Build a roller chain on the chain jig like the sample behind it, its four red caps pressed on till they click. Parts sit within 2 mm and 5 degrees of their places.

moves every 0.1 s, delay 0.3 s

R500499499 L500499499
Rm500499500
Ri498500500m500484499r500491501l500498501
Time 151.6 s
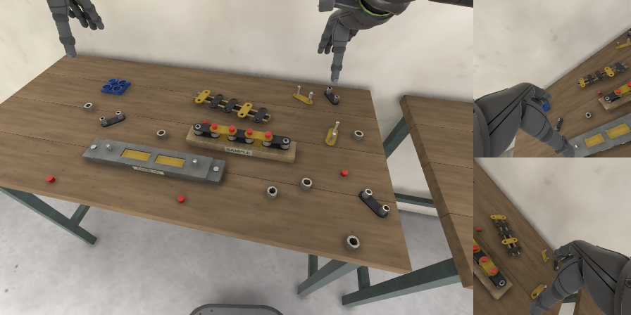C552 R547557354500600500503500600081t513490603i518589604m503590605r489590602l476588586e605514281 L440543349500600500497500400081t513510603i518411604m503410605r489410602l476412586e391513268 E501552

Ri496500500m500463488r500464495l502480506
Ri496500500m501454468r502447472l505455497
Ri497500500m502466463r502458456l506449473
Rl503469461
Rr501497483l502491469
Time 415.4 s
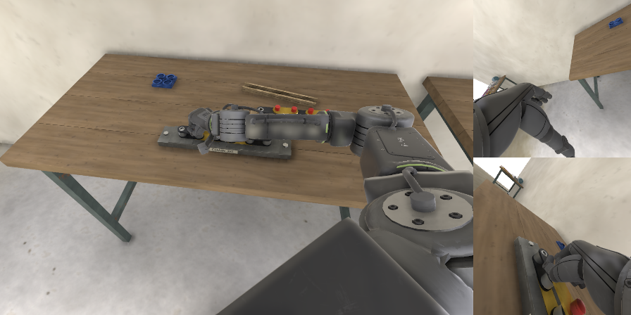C551 R474619371475593527437463568000t529555586i517536553m505535552r492532549l481532546e573579331 L361555267500600500554500416081t513510603i518411604m503410605r489410602l476412586e387537179 E467551

R533487493m500501499
R534498495
R527507497
R516513500
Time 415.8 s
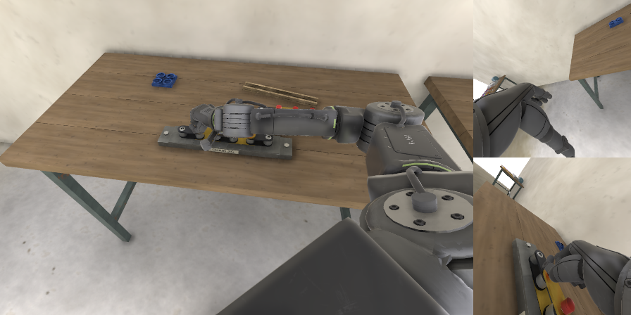C551 R477614368476593526437464569000t529555586i517536553m505533556r492532549l481532546e578576329 L362554266500600500554500416081t513510603i518411604m503410605r489410602l476412586e387537177 E467551

R507515501
R501515501
R499513501
R499512501
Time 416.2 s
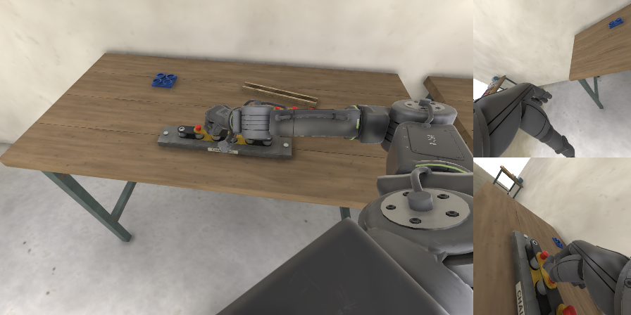C551 R487616368476593526437464569000t529555586i517536553m504534554r492532549l481532546e586573325 L362554266500600500554500416081t513510603i518411604m503410605r489410602l476412586e387537177 E467551

R500514500
R500514501
R500514501
hold
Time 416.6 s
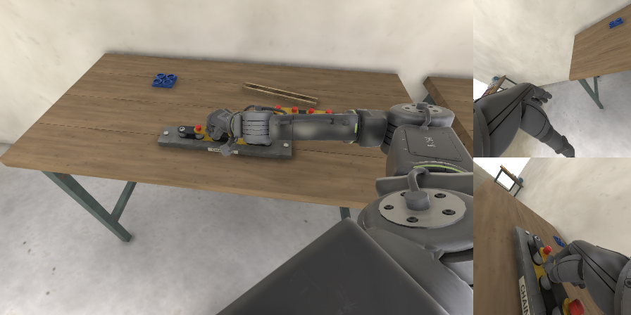C551 R486619369475593527437463568000t529555586i517536553m504534552r492532549l481532546e585575326 L362554267500600500554500416081t513510603i518411604m503410605r489410602l476412586e387537178 E467551

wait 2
R501505500
R503497498
R505489497m501498502
R511482496m501498502
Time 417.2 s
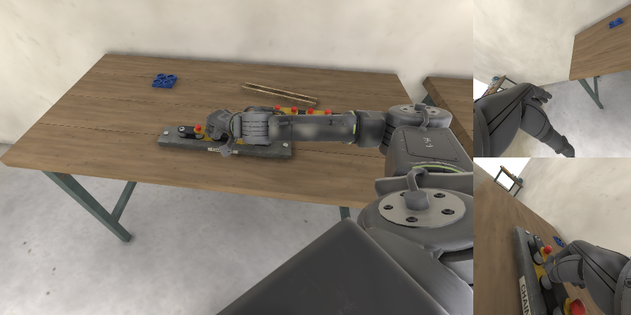C551 R486619369475593527437463568000t529555586i517536553m504535552r492532549l481532546e585575327 L361555267500600500554500416081t513510603i518411604m503410605r489410602l476412586e387537179 E467551

R522481494
R533487493m500500499
R533498494m499501499
R527507497
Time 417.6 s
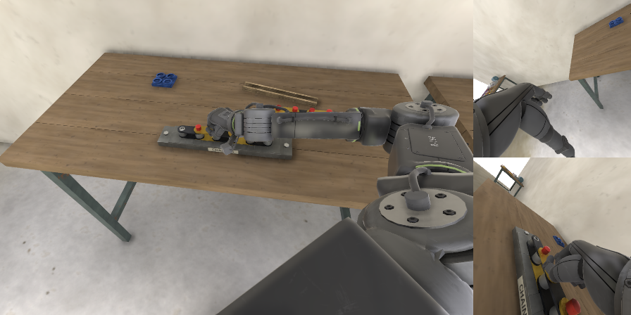C551 R488616367476594526437465569000t529555586i517536553m505533554r492532549l481532546e587572325 L362555266500600500554500416081t513510603i518411604m503410605r489410602l476412586e387537177 E467551

R515513499
R507516501
R501515501
R499513501
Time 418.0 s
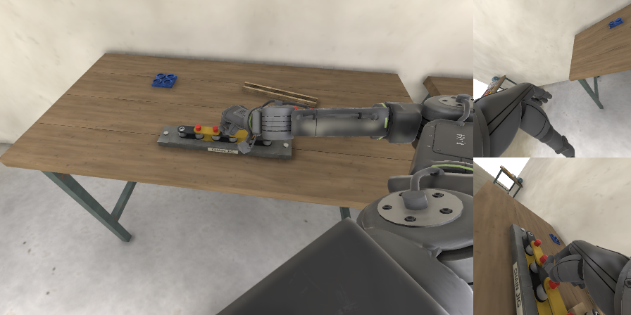C551 R498615366476593526437464569000t529555586i517536553m504534554r492532549l481532546e596566320 L362554266500600500554500416081t513510603i518411604m503410605r489410602l476412586e387537178 E467551

R499511500
R499514500
R500514501
R500514501
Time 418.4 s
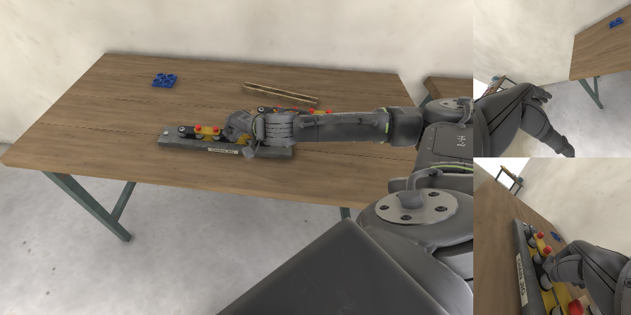C551 R499618367475593527437464569000t529555586i517536553m504534553r492532549l481532546e595568320 L362554266500600500554500416081t513510603i518411604m503410605r489410602l476412586e387537178 E467551

hold
hold
R501505500m501499502
R502497498
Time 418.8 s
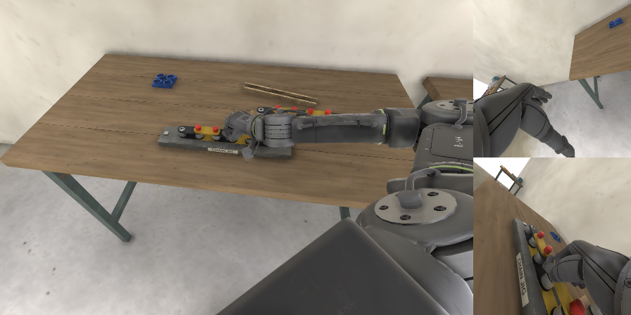C551 R499619368475593528437463568000t529555586i517536553m504535552r492532549l481532546e595568321 L361555267500600500554500416081t513510603i518411604m503410605r489410602l476412586e387537179 E467551

R505489497m500498502
R510482496m500498502
R522481494
R533487493m500500499
R533498495m500501499
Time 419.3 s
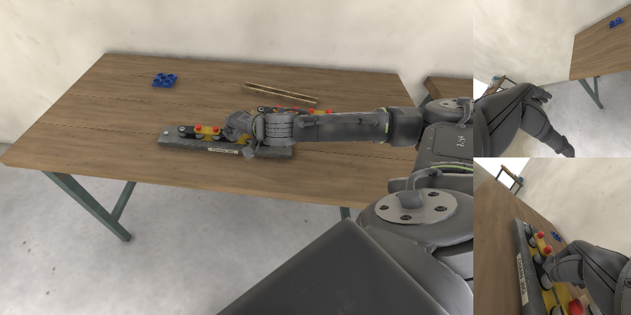C551 R500617366476594526437465569000t529555586i517536553m505534554r492532549l481532546e597565319 L362555267500600500554500416081t513510603i518411604m503410605r489410602l476412586e387537177 E467551

R527507497
R515513499
R506515500
R501515501
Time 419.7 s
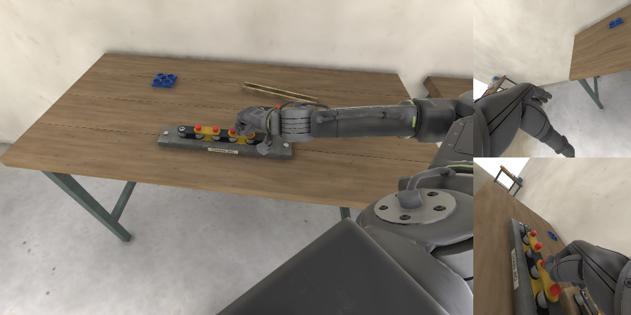C551 R509614365476593526437464569000t529555586i517536553m505534554r492532549l481532546e603557314 L362554266500600500554500416081t513510603i518411604m503410605r489410602l476412586e387537178 E467551

R499513501
R499512501
R499514501
R500514501
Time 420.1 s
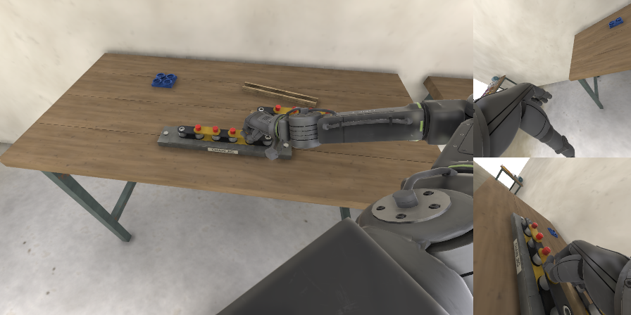C551 R512618365475593526437464569000t529555586i517536553m505534553r492532549l481532546e603558314 L362554266500600500554500416081t513510603i518411604m503410605r489410602l476412586e387537177 E467551

hold
hold
Rm499499502
hold
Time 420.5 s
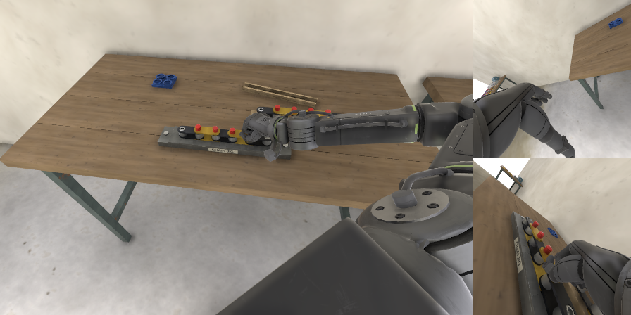C551 R511619366475593527437463568000t529555586i517536553m505535552r492532549l481532546e603559315 L361555267500600500554500416081t513510603i518411604m503410605r489410602l476412586e387537179 E467551

R500512501
R500505500m500498503
R500495499
R499478496m500497503
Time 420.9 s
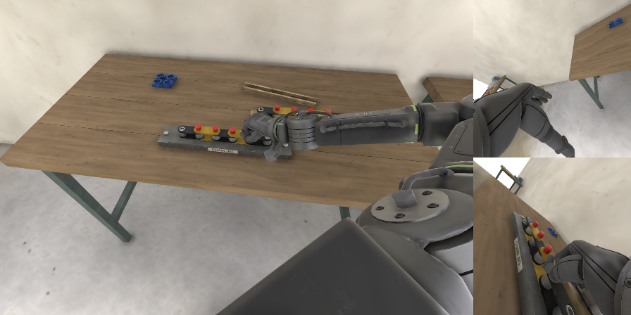C551 R511619366476593528437463568000t529555586i517536553m504535552r492532549l481532546e603559315 L361555267500600500554500416081t513510603i518411604m503410605r489410602l476412586e387537179 E467551

R499461491
R499449483m501500500
R499448478m500501499
R498458480
